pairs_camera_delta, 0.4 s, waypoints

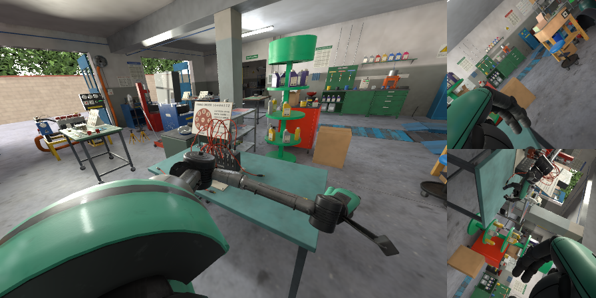R 539 196 -28, 75 1 66, -64 -23 73, 24, tips 15 27 124, 23 66 126, 6 67 125, -10 40 66, -21 39 60. L 381 205 481, 38 65 66, -71 66 -25, 24, tips 15 -28 124, 24 -66 125, 6 -66 125, -10 -40 66, -21 -39 59. Base. Head 60 22. Camera 1386, -6 -91 -41

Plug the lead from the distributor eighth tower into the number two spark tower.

R: position x=+0 y=+0 z=+0 rotation rx=+0.0 ry=-0.2 rz=-0.1 grip=+1 thumb thumb_x=+0 thumb_y=+0 thumb_z=+0 ring ring_x=+0 ring_y=+1 ring_z=-2 little little_x=+0 little_y=+0 little_z=+0 | L: position x=+0 y=+0 z=+0 rotation rx=+0.1 ry=+0.1 rz=+0.0 grip=+1 thumb thumb_x=+0 thumb_y=+0 thumb_z=+0 middle middle_x=+0 middle_y=+0 middle_z=+0 ring ring_x=+0 ring_y=+0 ring_z=+0 little little_x=+1 little_y=+0 little_z=+0 | base forward=+10 left=+4 turn_left=+1.7 | head pan=-0.1 tilt=+0.0
